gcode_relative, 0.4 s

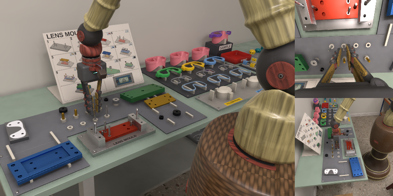R 616 -178 52, 0 0 -100, 51 86 0, 18. Base. Camera 108 604 573, 32 -83 -46, -93 -38 4

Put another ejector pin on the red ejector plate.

G91 G1 X0.0 Y0.0 Z0.0 A0.0 B0.0 C0.0 S0.0
